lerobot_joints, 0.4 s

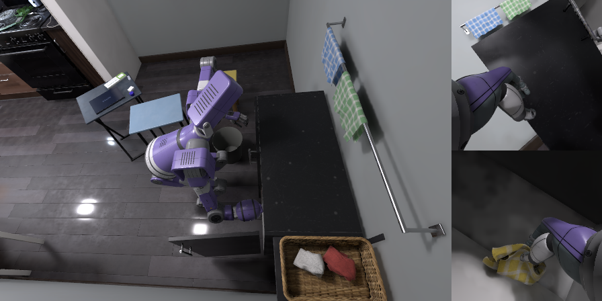R joints 51 27 -11 89 132 -1 -104, 696 -239 527, 79 15 -59, 58 11 80, 0, tips 14 35 125, 21 49 125, 3 50 127, -12 47 122. L joints 31 106 -72 144 -88 -67 139, 350 268 578, 58 -18 -80, -76 24 -60, 36, tips 15 -21 124, 21 -72 125, 4 -72 125, -12 -73 122. Torso joints 104. Base. Camera 439 -645 1750, -15 52 -84, 99 4 -15
{"right_j1.pos": 51.0, "right_j2.pos": 26.8, "right_j3.pos": -11.1, "right_j4.pos": 89.5, "right_j5.pos": 131.7, "right_j6.pos": -1.0, "right_j7.pos": -104.4, "right_grip.pos": 0, "right_thumb_x.pos": 14.3, "right_thumb_y.pos": 35.5, "right_thumb_z.pos": 125.3, "right_index_x.pos": 21.2, "right_index_y.pos": 49.4, "right_index_z.pos": 125.4, "right_middle_x.pos": 2.8, "right_middle_y.pos": 49.7, "right_middle_z.pos": 126.8, "right_ring_x.pos": -12.5, "right_ring_y.pos": 46.6, "right_ring_z.pos": 121.7, "left_j1.pos": 30.6, "left_j2.pos": 105.7, "left_j3.pos": -71.6, "left_j4.pos": 143.9, "left_j5.pos": -87.5, "left_j6.pos": -67.4, "left_j7.pos": 139.4, "left_grip.pos": 38, "left_thumb_x.pos": 15.1, "left_thumb_y.pos": -21.0, "left_thumb_z.pos": 124.3, "left_index_x.pos": 20.9, "left_index_y.pos": -72.3, "left_index_z.pos": 125.0, "left_middle_x.pos": 3.8, "left_middle_y.pos": -72.1, "left_middle_z.pos": 125.2, "left_ring_x.pos": -12.3, "left_ring_y.pos": -72.8, "left_ring_z.pos": 121.7, "t1.pos": 104.2, "forward.pos": 0.0, "left.pos": 0.0, "turn_left.pos": 0.0}

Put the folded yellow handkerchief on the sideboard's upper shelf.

{"right_j1.pos": 48.6, "right_j2.pos": 29.0, "right_j3.pos": -12.8, "right_j4.pos": 91.3, "right_j5.pos": 132.0, "right_j6.pos": 1.4, "right_j7.pos": -103.0, "right_grip.pos": 0, "right_thumb_x.pos": 17.0, "right_thumb_y.pos": 60.6, "right_thumb_z.pos": 115.5, "right_index_x.pos": 19.7, "right_index_y.pos": 35.6, "right_index_z.pos": 119.3, "right_middle_x.pos": 4.8, "right_middle_y.pos": 40.9, "right_middle_z.pos": 122.2, "right_ring_x.pos": -12.5, "right_ring_y.pos": 46.5, "right_ring_z.pos": 121.7, "left_j1.pos": 30.6, "left_j2.pos": 105.7, "left_j3.pos": -71.6, "left_j4.pos": 143.9, "left_j5.pos": -87.5, "left_j6.pos": -67.5, "left_j7.pos": 139.4, "left_grip.pos": 38, "left_thumb_x.pos": 15.0, "left_thumb_y.pos": -20.7, "left_thumb_z.pos": 124.3, "left_index_x.pos": 21.2, "left_index_y.pos": -72.3, "left_index_z.pos": 125.6, "left_middle_x.pos": 4.0, "left_middle_y.pos": -71.9, "left_middle_z.pos": 125.1, "left_ring_x.pos": -12.3, "left_ring_y.pos": -73.0, "left_ring_z.pos": 121.9, "t1.pos": 104.2, "forward.pos": 0.1, "left.pos": -0.1, "turn_left.pos": 0.0}
